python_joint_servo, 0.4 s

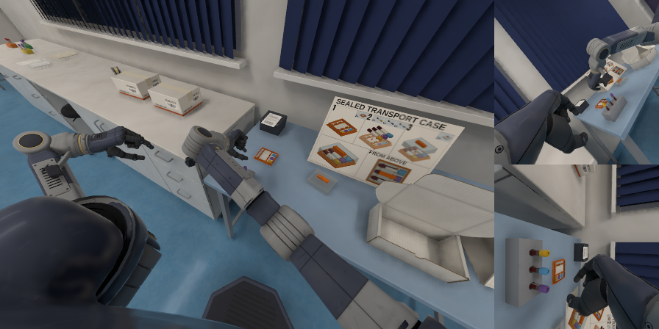R joints -50 66 -25 42 -30 -93 17, 524 197 150, 30 -60 -74, 89 45 0, 14, tips 15 26 124, 15 67 126, 6 43 74, -10 40 66, -22 39 59. L joints 87 50 -25 70 105 -110 -68, 363 493 205, 44 -45 -78, -54 56 -63, 23, tips 15 -20 124, 15 -73 125, 6 -43 74, -10 -41 66, -21 -39 60. Torso joints 587. Base. Head 20 48. Camera 107 34 596, 62 23 -75, 35 -94 0
right.servo_j([-0.875, 1.158, -0.428, 0.734, -0.522, -1.616, 0.294])
right.gripper.move(0.014)
right.move_thumb(0.015, 0.026, 0.124)
right.move_index(0.015, 0.067, 0.126)
right.move_middle(0.006, 0.043, 0.074)
right.move_ring(-0.010, 0.040, 0.066)
right.move_little(-0.022, 0.039, 0.059)
left.servo_j([1.518, 0.878, -0.441, 1.225, 1.831, -1.927, -1.180])
left.gripper.move(0.023)
left.move_thumb(0.015, -0.020, 0.124)
left.move_index(0.015, -0.073, 0.125)
left.move_middle(0.006, -0.043, 0.074)
left.move_ring(-0.010, -0.041, 0.066)
left.move_little(-0.021, -0.039, 0.060)
torso.move(0.587)
base.move(0.000, 0.000, 0.000)
head.move(0.353, 0.846)

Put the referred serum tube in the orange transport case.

right.servo_j([-0.870, 1.152, -0.427, 0.747, -0.522, -1.618, 0.291])
right.move_index(0.015, 0.068, 0.125)
right.move_little(-0.021, 0.039, 0.059)
left.servo_j([1.518, 0.876, -0.441, 1.234, 1.831, -1.926, -1.174])
left.move_middle(0.006, -0.044, 0.074)
left.move_ring(-0.010, -0.041, 0.067)
left.move_little(-0.021, -0.039, 0.059)
base.move(0.008, 0.033, 0.050)
